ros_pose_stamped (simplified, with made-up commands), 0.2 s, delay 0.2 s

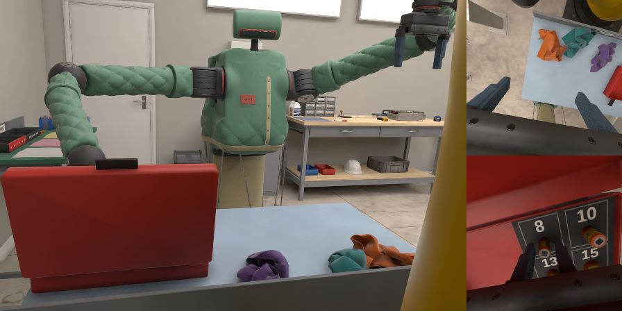R 789 -599 82, 0 0 -100, -1 -100 0, 31. L 806 234 553, 0 0 -100, 0 -100 0, 110. Base. Camera 1623 -450 504, -95 23 -22, 22 97 4
right_pose: {position: {x: 0.7891, y: -0.5988, z: 0.0823}, orientation: {x: 1.000, y: -0.007, z: 0.002, w: 0.002}}
right_gripper: {position: 0.0312}
left_pose: {position: {x: 0.8057, y: 0.2344, z: 0.5527}, orientation: {x: -1.000, y: 0.000, z: 0.001, w: 0.001}}
left_gripper: {position: 0.1100}
base: {forward: 0.0000, left: 0.0000, turn_left: 0.000}

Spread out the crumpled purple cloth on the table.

right_pose: {position: {x: 0.7887, y: -0.5980, z: 0.0869}, orientation: {x: 1.000, y: -0.007, z: 0.002, w: 0.003}}
right_gripper: {position: 0.0443}
left_pose: {position: {x: 0.8058, y: 0.2343, z: 0.5526}, orientation: {x: -1.000, y: 0.000, z: 0.001, w: 0.001}}
